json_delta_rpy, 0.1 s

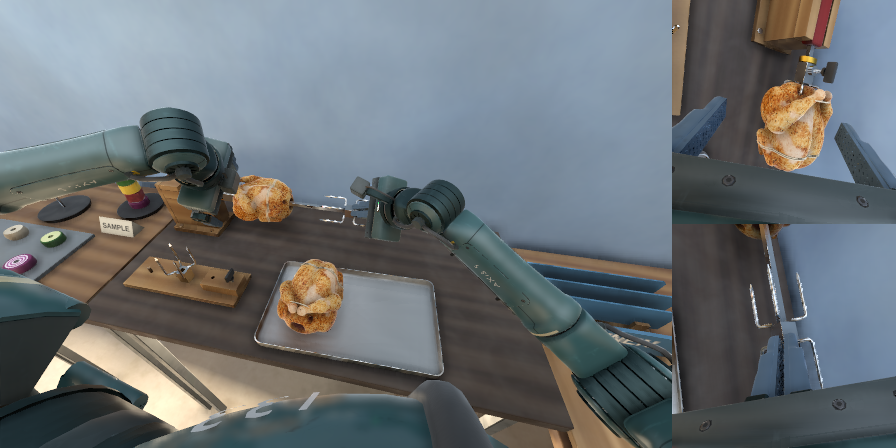R 529 131 130, 49 65 -58, 70 10 70, 3. L 424 376 185, 52 35 -78, 80 10 59, 108. Base. Camera 108 29 477, 70 25 -67, 34 -94 0

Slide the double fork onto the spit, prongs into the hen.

{"right": {"position": {"x": -2.3, "y": 15.3, "z": 0.0}, "grip": 0.00}}
